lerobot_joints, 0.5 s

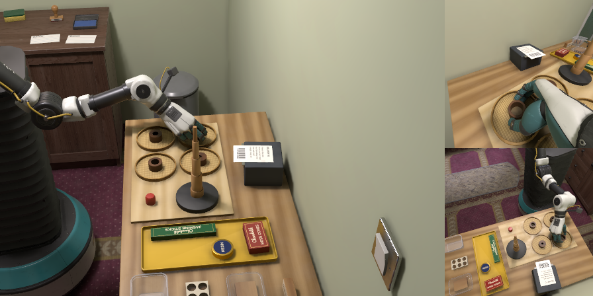R joints 36 9 73 -14 -62 76, 671 -355 34, 49 23 -84, 42 -91 0, 40, tips 15 17 124, 24 73 125, 6 73 125, -10 40 66, -21 39 60. Torso joints 290. Base. Camera 349 -1749 1095, 22 75 -62, 96 -28 0
{"j1.pos": 36.3, "j2.pos": 9.1, "j3.pos": 73.3, "j4.pos": -14.0, "j5.pos": -62.5, "j6.pos": 76.2, "grip.pos": 42, "thumb_x.pos": 15.2, "thumb_y.pos": 17.5, "thumb_z.pos": 124.4, "index_x.pos": 23.8, "index_y.pos": 72.7, "index_z.pos": 125.4, "middle_x.pos": 6.0, "middle_y.pos": 73.0, "middle_z.pos": 125.4, "ring_x.pos": -9.8, "ring_y.pos": 39.8, "ring_z.pos": 66.0, "little_x.pos": -21.4, "little_y.pos": 39.0, "little_z.pos": 59.7, "t1.pos": 290.2, "forward.pos": 0.0, "left.pos": 0.0, "turn_left.pos": 0.0}

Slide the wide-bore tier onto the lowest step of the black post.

{"j1.pos": 36.3, "j2.pos": 9.1, "j3.pos": 73.1, "j4.pos": -14.0, "j5.pos": -62.3, "j6.pos": 76.2, "grip.pos": 22, "thumb_x.pos": 16.7, "thumb_y.pos": 37.9, "thumb_z.pos": 120.1, "index_x.pos": 23.1, "index_y.pos": 62.3, "index_z.pos": 123.3, "middle_x.pos": 5.8, "middle_y.pos": 62.6, "middle_z.pos": 122.2, "ring_x.pos": -9.8, "ring_y.pos": 39.8, "ring_z.pos": 63.0, "little_x.pos": -20.4, "little_y.pos": 39.0, "little_z.pos": 56.7, "t1.pos": 290.2, "forward.pos": 0.0, "left.pos": -0.1, "turn_left.pos": 0.0}
